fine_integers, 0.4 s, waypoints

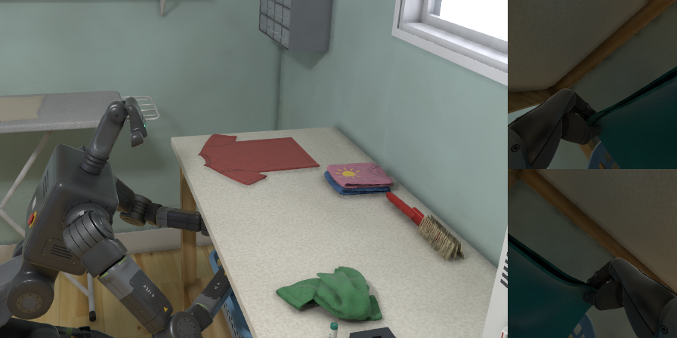R 750 -112 598, 76 0 -65, 65 0 76, 3, tips 17 34 126, 24 53 126, 4 53 127, -13 50 123, -28 49 109. L 750 141 598, 76 0 -65, -65 1 -76, 3, tips 15 -33 125, 22 -53 126, 4 -49 125, -13 -47 122, -28 -88 110. Base. Camera 129 -1595 1638, 27 87 -40, 96 -28 3
74969,-11156,59763,17078,17052,7854,342,1666,3445,12617,2365,5311,12647,403,5262,12676,-1293,4950,12302,-2757,4875,10916,75007,14120,59819,-16990,17132,-7912,305,1536,-3297,12514,2199,-5265,12638,410,-4938,12524,-1283,-4749,12205,-2773,-8808,10957,0,0,0

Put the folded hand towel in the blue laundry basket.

77573,-11148,56310,17097,17110,7775,0,1694,6001,11707,2021,3848,12050,448,4568,12327,-1234,4758,12176,-2770,4952,10914,77544,14082,56249,-16965,17084,-7982,0,1667,-5419,11826,2034,-3974,12137,403,-4507,12293,-1221,-4590,12078,-2730,-8940,10953,36,-13,0
